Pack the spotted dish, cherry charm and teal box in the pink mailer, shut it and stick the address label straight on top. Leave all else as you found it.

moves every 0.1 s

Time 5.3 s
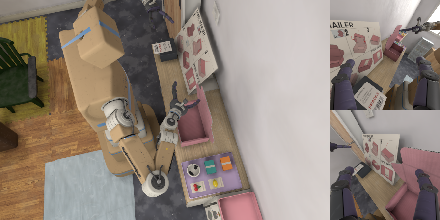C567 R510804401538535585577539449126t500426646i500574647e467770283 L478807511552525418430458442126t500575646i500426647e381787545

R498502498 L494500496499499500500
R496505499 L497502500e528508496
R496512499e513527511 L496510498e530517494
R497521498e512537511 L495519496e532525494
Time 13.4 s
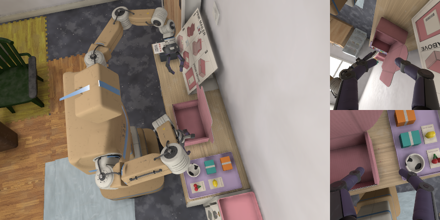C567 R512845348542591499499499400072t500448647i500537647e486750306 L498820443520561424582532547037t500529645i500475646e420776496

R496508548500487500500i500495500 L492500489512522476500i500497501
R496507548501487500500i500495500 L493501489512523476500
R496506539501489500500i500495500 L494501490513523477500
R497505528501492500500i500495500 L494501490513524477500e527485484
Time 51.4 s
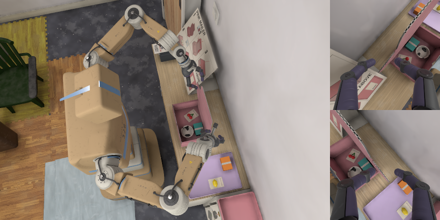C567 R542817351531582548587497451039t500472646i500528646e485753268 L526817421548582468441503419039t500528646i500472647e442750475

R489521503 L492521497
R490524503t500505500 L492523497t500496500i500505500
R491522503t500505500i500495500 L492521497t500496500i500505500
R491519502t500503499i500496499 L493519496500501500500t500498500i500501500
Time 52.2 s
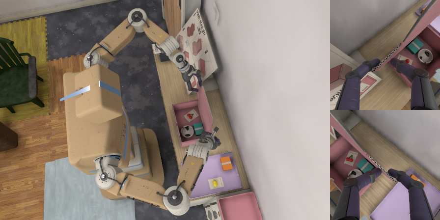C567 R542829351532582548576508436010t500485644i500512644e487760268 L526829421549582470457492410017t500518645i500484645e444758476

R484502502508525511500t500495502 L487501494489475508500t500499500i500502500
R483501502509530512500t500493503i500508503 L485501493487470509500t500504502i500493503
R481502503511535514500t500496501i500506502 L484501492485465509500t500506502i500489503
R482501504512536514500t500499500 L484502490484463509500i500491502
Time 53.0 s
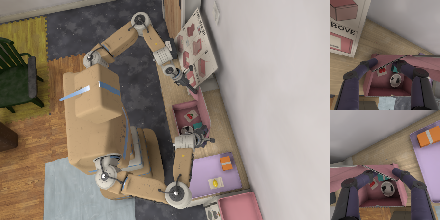C567 R533829353545582536485546413027t500479646i500523647e489762273 L519829416556582486550453427029t500522647i500477647e448760472

R486502510509529508500i500497499 L491502486489471504500t500493498i500511497
R488502512509528506500i500496499 L493502485489472503500t500490497i500514496
R489502513510528506500t500501500i500496499e507504535 L494502484489472502500t500491497i500516495
R490501513510528506500e504497535 L495501485489472502500t500494498i500512496
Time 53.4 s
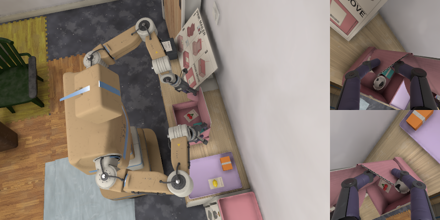C567 R530830357550582528449554433024t500479646i500521647e491761284 L518830411558582495574446460015t500515645i500484645e454759462

R491500513509528505500e501492537 L496500485490472502500t500498499i500507498e514498466
R493500513509526504500e500495536 L498500486490474501500t500499500i500503500e510492466
R495500512509524504500e499498531 L499500487490477500500t500500501i500501500e509496470
R496501511509519504500i500498500e500501524 L500500488491481500500t500501500i500500501e507502478
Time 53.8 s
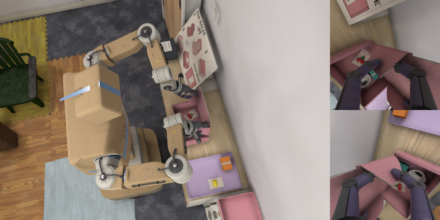C567 R529830361553582520428557459024t500480646i500520647e490755296 L519830407557582503582443492014t500515645i500485646e457754450

R497500509507513503500e501505516 L499500491492486500500t500501500e505504485
R496500504504507501500 L498500494t500501500i500499500e504506491
R495501501501501500500 L495501497499499501500e503508498
R494501496496493499500i500498499 L493501502504507501500i500499500
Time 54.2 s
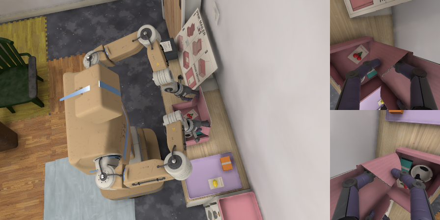C567 R530830363554582520424557470023t500480646i500520647e489754299 L520830405557582505582443504017t500517645i500483646e458752447

R493501491492486498500 L491501506508514501500t500501500
R494501489490480497500i500498499 L491501509510520500500
R496501488490477497500 L492501510510524500500
R497501489492477497500 L494501510509523500500t500503501i500498501
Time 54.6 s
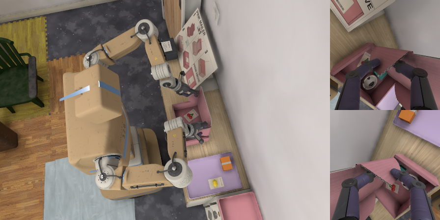C567 R530830359552582523437556445023t500480646i500519646e489752292 L519829409558582500579444476019t500518645i500482646e455750454

R497501492494481498500 L495501508507518500500
R497501495496489499500 L495501503504511500500i500498500
L496501500i500498500
Rt500501499i500499500
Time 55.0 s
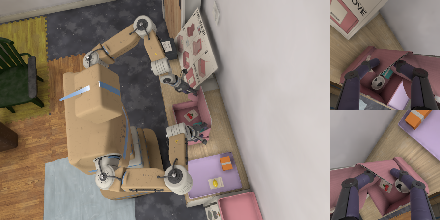C567 R530830357550582528450554432022t500480646i500519646e489753286 L518830411557582495573446458024t500520646i500480647e453751459

hold
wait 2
R495500501 L496501499
L496501500
Rt500501500
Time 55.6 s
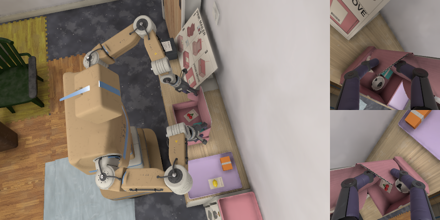C567 R530830357550582528450553432022t500480646i500519646e489753286 L519830412557582495573446459024t500520646i500479647e452751460

R495501501i500500501 Li500501500
hold
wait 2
R496498499497495499500t500490500i500509499 L495498501503505500500t500509500i500491500
R497495496495488498500t500479500i500521499 L495494504506511500500t500517500i500480500
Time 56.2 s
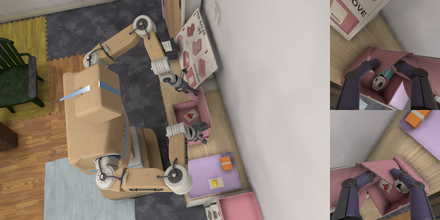C567 R530829357550582528452553430025t500479646i500520647e489752286 L518829412557582495572447456026t500522646i500479647e452751460

R497489494493483496500t500481500i500523498 L494488506508515499500
R497483492493482497500t500490500i500515499 L493481508508516499500i500489500
R496478490498491502500t500499500i500503500 L491477511501508503500i500497500
R496477488505503510500 L490478515492496508500
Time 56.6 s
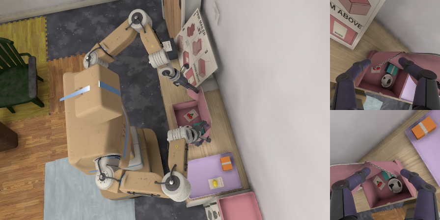C567 R531823354546583532470549418062t500462646i500540646e487749278 L517822416556583491562451439058t500537646i500462647e446746466

R497484486511510517500i500497501 L491485518484489511500i500501500
R497493486514512521500 L492493519479486514500
R497498488516513523500 L494499516477486515500
R498499490517512523500i500499500 L495501511476487514500
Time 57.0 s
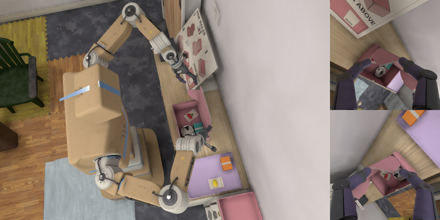C567 R532818348529587541443550435058t500462646i500538647e485752267 L514818424544586476580450467058t500537646i500463647e438750478

R500499492518511522500 L498503508476487513500
R501500496519511521500 L501504505475487513500
R503505499519511521500 L503507501475488513500
R505509502519510520500 L504508498475488513500
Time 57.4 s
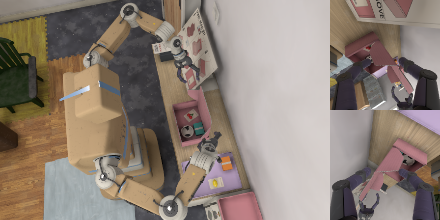C567 R536817346512579560418542461058t500462646i500537647e485761260 L517818428538580454591458502058t500537646i500463647e435760485

R504513507519510520500 L505509495475489513500
R500516511518510521500 L504510491475490513500
R493516514517510522500 L502510487475491514500
R486513516516508522500 L500508483476492514500
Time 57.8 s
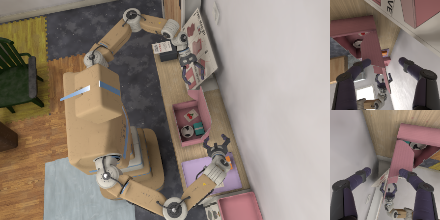C567 R544821347504564577403520489058t500463646i500537647e486772260 L524821428537565434593481532058t500537646i500463647e435771486

R480507516513504519500 L496506481480495511500
R476502516510500514500 L492504481485498508500
R473500515506497508500 L487502481492501505500
L484501481497504502500
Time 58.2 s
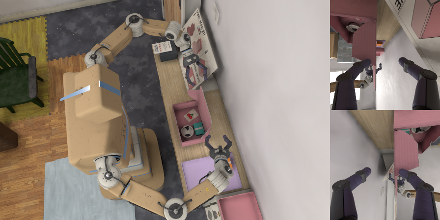C567 R546822348502553585400500502058t500463646i500537647e486779260 L528822427538554425589500545058t500537646i500463647e436778486

hold
hold
hold
hold
R472500515 L482501481
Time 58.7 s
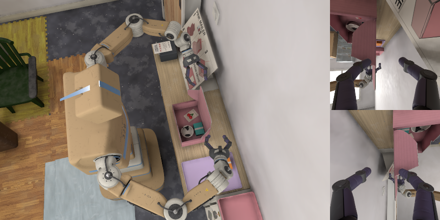C567 R546822348502553585400500502058t500462646i500537647e486779260 L528822427538553425589500545058t500537646i500463647e436778486

R472500516 L482501480
hold
hold
hold
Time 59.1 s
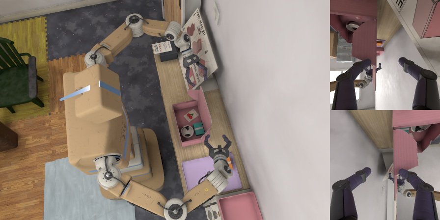C567 R545822349502553585400500502058t500462646i500537647e486779260 L528822427538553425589500545058t500537646i500463647e436778486

R470510519501488499500t500505500i500495500 L480510475499511499500t500495500i500505500
R466519524501484499500 L478518469499515499500
R464520526501482500500t500505500i500495500 L478519466499517500500t500495500i500505500
R462515526501482501500t500505500i500495500 L476514465499517500500t500494500i500506500
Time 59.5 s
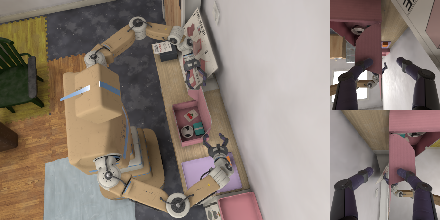C567 R543829352492553585401501490048t500467646i500532647e488781265 L527829422529553420594499534048t500532646i500467647e440780483

R457508527501482501500t500505500i500495500 L472508461499517500500t500494500i500506500
R451503530501483502500t500505500i500495500 L468503457499516501500t500494500i500506500
R451501534501485502500t500505500i500495500 L470501453499514501500t500494500i500505500
R453501537t500505500i500495500 L473501451499512501500t500494500i500505500
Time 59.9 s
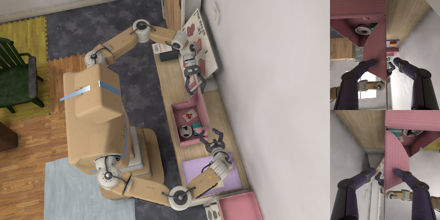C567 R537830359483553583402502479035t500474646i500525646e490780272 L525830412520553418597498523033t500525646i500475646e445780478

R459501536501490502500t500505500i500496500 L477501456t500494500i500505500
R463501533t500505500i500496500 L480500464t500497500i500499500
R468500525t500505500i500501500 L480500472t500494498i500508498
R469501517t500502500 L479500477499507501500t500494497i500509497
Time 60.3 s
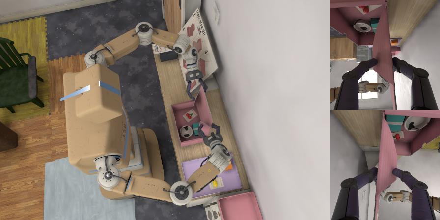C567 R535830366481553583403501477028t500479646i500524646e492781276 L526830406519553417598498522026t500520646i500477646e448780474

R469501512t500505498i500492498 L478501479t500493498i500512497
R469501512t500503498i500490497 L477501480t500494498i500511497
R469501513t500504499i500490498 L476501480499508502500t500493498
Rt500505498i500492498 L476501479t500492497i500510497
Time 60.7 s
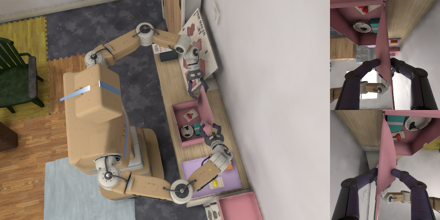C567 R536830367482553583403501477022t500480645i500520645e492780278 L528830407519553417598499522017t500517645i500483645e450780472

R466501513t500507498i500493499 Lt500491497i500510497
R466502512t500508497i500492498 Li500511497
Rt500508498i500491498 Lt500493498i500510497
Rt500508498i500489497 L471501478t500493498i500509497
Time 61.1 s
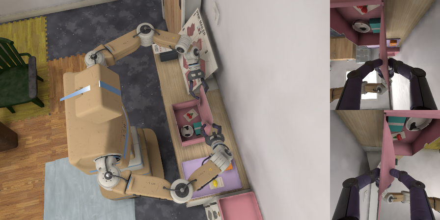C567 R537830367482553583402501478015t500485644i500516645e492780278 L528830407519553418598499522007t500512644i500489644e450779472

Rt500508498i500489497 Lt500493498i500508497
Rt500508497i500489496 Lt500491497i500511496
Rt500509496i500488495 Lt500490496i500514494
Rt500509496i500488495 Li500514493
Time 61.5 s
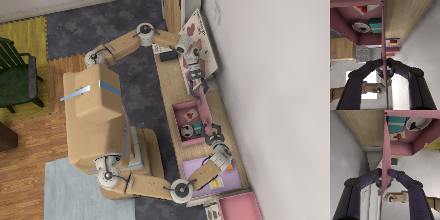C567 R537830367482553583402501478008t500488644i500512644e492780278 L528830407519553418598499522003t500510644i500490644e450779472

R463502512500491502500t500511496i500487495 Lt500488495i500517492
Rt500511496i500487495 Lt500487494i500518491
Rt500511496i500487495 Lt500486494i500519491
R464502512t500512495i500484493 Lt500486493i500521489
Rt500513494i500483492 Lt500485493i500522489
Rt500514493i500481491 Lt500484492i500524487
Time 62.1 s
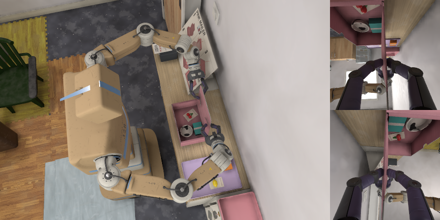C567 R537830367481553583403501477001t500491644i500509644e492780279 L528830407519553418598499522001t500509644i500491644e450779472

R464502513501492502500t500515493i500480490
Rt500516492i500478489 Lt500482491i500526486
R464502512t500512494i500483492 L471501477t500486493i500520490
Rt500504498i500494498 Lt500495498i500507497
R464501511t500499500i500501500 L471501478t500501500i500499500
R464501510t500496500i500503500 L470500479t500503500i500497500
R465501508t500495500i500505500 L470500481t500505500i500495500
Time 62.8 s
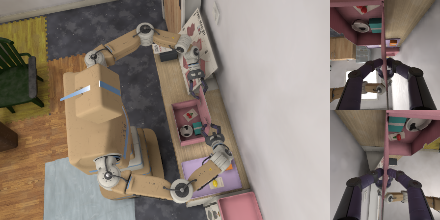C567 R537830366481553583403501477004t500490645i500511645e492780278 L528830407519553418598499522005t500510645i500489645e450779472

R466499503t500481500i500518500 L470498487t500510500i500491500
R468496495t500469500i500533500 L469495495t500510500i500491501
R470494485501493504500t500463499i500540498 L468489505t500509500i500492501
R473495479500495506500t500480500i500522500 L467482510499509500500t500503500i500494501
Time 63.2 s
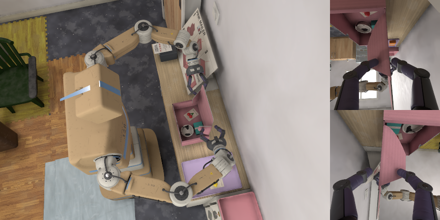C567 R539827359482552583402500478064t500459645i500540646e491778274 L527827415520553418597498523028t500523645i500478646e447777476

R474506485500502513500t500494500i500506500 L470470503501509496500t500499501i500499501
R475518495500509520500t500503501i500496501 L474460490503509492500i500502500
R473525503500512524500 L476456477504509490500
R473522506500513525500 L477456469506510489500i500503500
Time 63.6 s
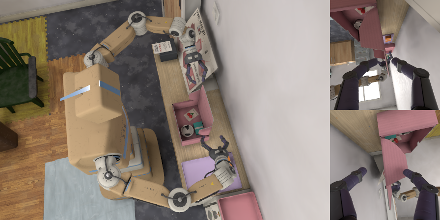C567 R542831349486550585402479497076t500453646i500546646e490782270 L526809422526554420596485522028t500522646i500477646e441768481

R472517509500513525500 L477461459507511490500
R471512511499513524500 L478467450508511490500
R471508514499513522500 L481480441508510492500
R473505515499513521500 L484493438508509494500
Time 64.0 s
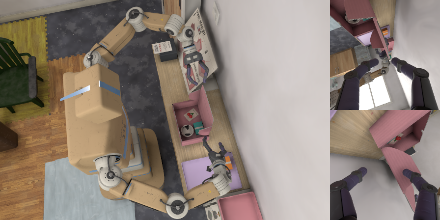C567 R543838347496550586418448526075t500454646i500546646e487791265 L526793409530559425594469513026t500522646i500479647e443758477

R475505516499513521500 L488503437508507496500
R477504516499513521500 L491510439507503497500
R478506517500513521500e507511528 L495514441506499498500
R479507517502513520500 L497515445504496498500
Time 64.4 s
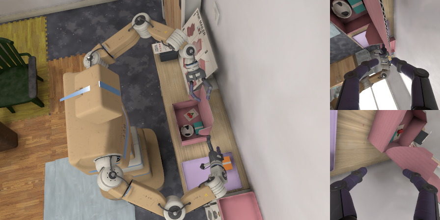C567 R544842346505554584451428549075t500454646i500546646e484798263 L529794386532564431592463509026t500522646i500479647e451754464

R478506518502509516500 L499514455503494498500
R478501518502504511500 L498511467502494498500
R477496518502498504500 L493508481502497499500
R477492519502495499500 L489506491501500499500
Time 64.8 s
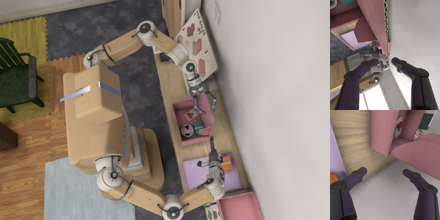C567 R545848345508555583476420555075t500454646i500546646e483802264 L534797374541565436590460517026t500522646i500479647e456755454

R478489519502493497500
hold
hold
L487510494501503501500t500494500i500505500
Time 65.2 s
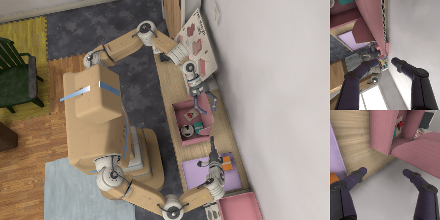C567 R545848345508555583477420555075t500454646i500546646e483803264 L535797374543565437589459519026t500522646i500479647e456755454

L489515495
L489521495t500494500i500505500
L488524495501503501500t500494500i500505500
R476489520 L486522494t500494500i500505500
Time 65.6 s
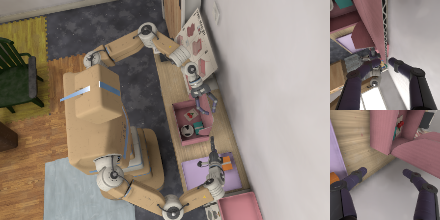C567 R545848345509555583477420555075t500454646i500546646e483802264 L537802375543565437589459519015t500515646i500484647e457758454

L484517493t500494500i500505500
L483511492t500494500i500505500
Lt500494500i500505500
Li500502500
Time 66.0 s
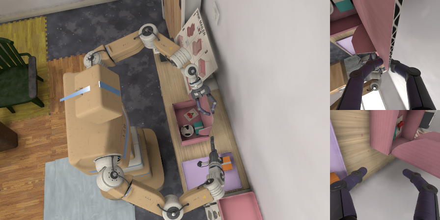C567 R545848345509555583477420556075t500454646i500546646e482803264 L538806376544565438589459520002t500508647i500489647e458760455

Lt500492495i500512494
L479505492501504498500t500485491i500524487
R476489521 L474505492501503494500t500479486i500532479e502506498
R475489529 L469505493502501490500t500479488i500530482e500508505
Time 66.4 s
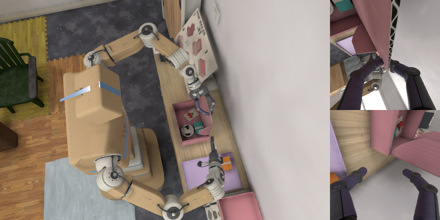C567 R545848345509555583477420555075t500454646i500546646e483803264 L536806375546563438587455520000t500506645i500491646e457760457

R474489538 L467506494503500486500i500530482
R473489549 L466509493503500483500
R473490558502492496500 L466514493504501480500
R473490561 L470518494504501479500
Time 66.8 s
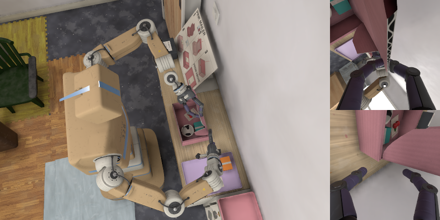C567 R543848358508555583476420555075t500454646i500546646e484804270 L524809372561553441574434517000t500506645i500492645e454763464

R473490557501492496500 L473523494504500478500
R471491544499488495500 L477528494504500478500
R468492530497484494500 L481533495505499478500e500556501
R467493521496484495500 L485536495505499477500e497563497
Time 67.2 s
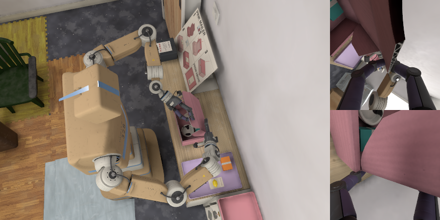C567 R539848371503558581468424556078t500451646i500546646e487803280 L514816370575534443549414512000t500509646i500496643e454778467

R469494516497487497500t500504500 L488535496505500477500e494567491
R471494514t500506501 L492528498505500479500
R472493513502493499500t500505501 L494519499504499482500
Rt500503501 L496511499502499488500
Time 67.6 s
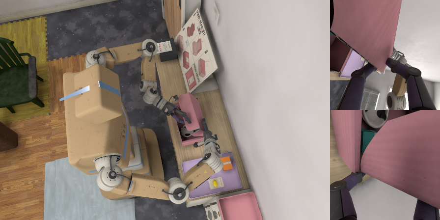C567 R538849371500562579463427558075t500454646i500546646e488801282 L511825369581518445525403504000t500508646i500494645e451801463

R473491514
L497505499
hold
R474492513503493498500t500499500 L496505499t500483491i500522487
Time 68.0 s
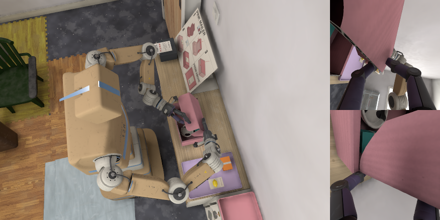C567 R537849371500562579463427557072t500457646i500546646e488801282 L511825369582515445521402505000t500508646i500494645e450804462

R471493514502489496500 L493508498502499499500t500494498i500508497
R469494515502485494500t500498499 L490512497502498500500t500501500i500499500
R468494515502484493500t500497499 L486517496502498501500t500503500i500497500
R469494514502486493500t500496500 L484519496502500501500t500504499i500495499
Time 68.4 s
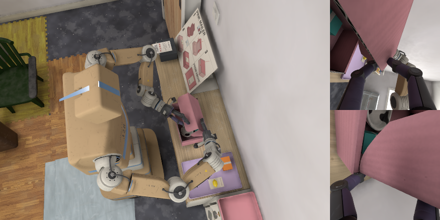C567 R536850372496562578454429554072t500457646i500546646e489799283 L509829369583517447524403506005t500513647i500491646e449808460

R469494513502486493500 L481522495502501501500t500514499i500482500
R468494512501485492500t500495500 L480524495502501501500t500518498i500477500
R468494512501486491500 L481525495502500502500t500517498i500483501
R468495512501486491500t500497500 L483525495501500502500t500510498
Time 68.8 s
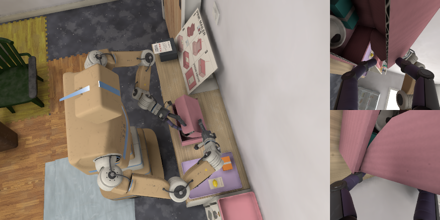C567 R535850371496564577443435551076t500453646i500546646e489799282 L503838367582522446530405507044t500533646i500472646e446815458

R468496511499485492500t500500501 L486524496501500502500i500499500e501499500
R467496511497483492500t500501500 L489523497501501502500t500500499
R467497512496483492500t500502500 L492521498502501502500t500497500
R467498512496484492500 L492519499502500503500t500496501
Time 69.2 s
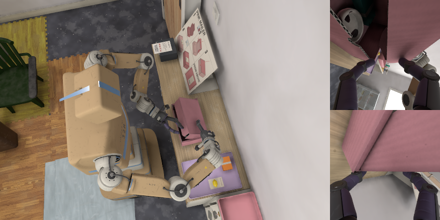C567 R534851371494567574434442548076t500453646i500546646e490796284 L499847366580525446536407510049t500537644i500471646e444819457

R468499511495485492500i500499501 L492518499501500503500t500496501
R469499510494485492500 L492518498501501503500t500497501
R470498511495486493500 L492516498501501502500t500498501
R471498511496488494500 L492513498501500502500t500499502
